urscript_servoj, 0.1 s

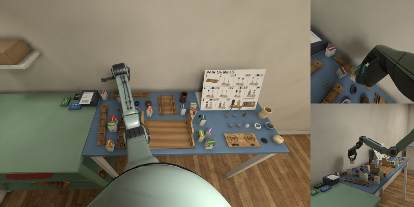R joints -22 40 78 -4 -78 6, 775 279 195, 6 2 -100, 96 26 6, 24, tips 19 27 148, 20 85 150, 8 54 75, -14 52 68. Torso joints 720. Base. Head 5 50. Camera 107 6 835, 64 5 -77, 8 -100 0
servoj([-0.3756, 0.7035, 1.3600, -0.0721, -1.3593, 0.0971])
rq_move(202)
set_thumb([0.019, 0.027, 0.148])
set_index([0.020, 0.085, 0.150])
set_middle([0.008, 0.054, 0.075])
set_ring([-0.014, 0.052, 0.068])
set_torso([0.720])
set_base([0.000, 0.000, 0.0000])
set_head([0.0798, 0.8787])

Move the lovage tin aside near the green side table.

servoj([-0.3810, 0.6654, 1.4520, 0.0276, -1.4142, -0.0352])
rq_move(234)
set_thumb([0.020, 0.040, 0.146])
set_index([0.022, 0.071, 0.147])
set_middle([0.008, 0.053, 0.076])
set_base([0.000, 0.000, 0.0001])
